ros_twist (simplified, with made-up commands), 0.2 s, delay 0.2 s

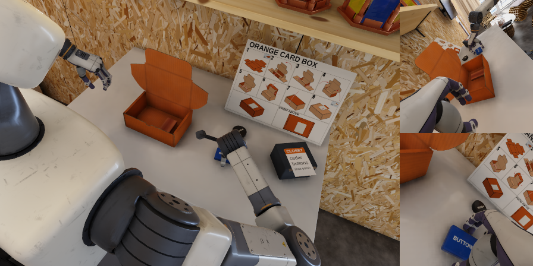R 548 -167 18, 0 0 -100, 98 18 0, 65, tips 15 3 125, 23 84 126, 6 82 126, -10 40 66, -22 39 60. L 461 335 156, 7 -16 -98, -41 89 -18, 35, tips 15 -21 124, 24 -72 126, 6 -72 126, -10 -40 66, -22 -39 59. Base. Camera -32 -313 823, 58 27 -77, 50 -86 8

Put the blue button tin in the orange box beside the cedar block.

right_twist: {linear: {x: 0.000, y: 0.000, z: 0.000}, angular: {x: 0.00, y: 0.00, z: 0.00}}
right_gripper: {position: 0.055}
right_thumb: {thumb_x: -0.002, thumb_y: 0.008, thumb_z: 0.000}
right_index: {index_x: 0.000, index_y: -0.015, index_z: 0.000}
right_middle: {middle_x: 0.000, middle_y: -0.020, middle_z: 0.000}
right_ring: {ring_x: 0.000, ring_y: 0.000, ring_z: 0.000}
right_little: {little_x: 0.000, little_y: 0.000, little_z: 0.000}
left_twist: {linear: {x: 0.000, y: 0.000, z: 0.000}, angular: {x: 0.00, y: 0.00, z: 0.00}}
left_gripper: {position: 0.035}
left_thumb: {thumb_x: 0.000, thumb_y: 0.000, thumb_z: 0.000}
left_index: {index_x: 0.000, index_y: 0.000, index_z: 0.000}
left_middle: {middle_x: 0.000, middle_y: 0.000, middle_z: 0.000}
left_ring: {ring_x: 0.000, ring_y: 0.000, ring_z: 0.000}
left_little: {little_x: 0.000, little_y: 0.000, little_z: 0.000}
cmd_vel: {linear: {x: 0.000, y: 0.000}, angular: {z: 0.00}}
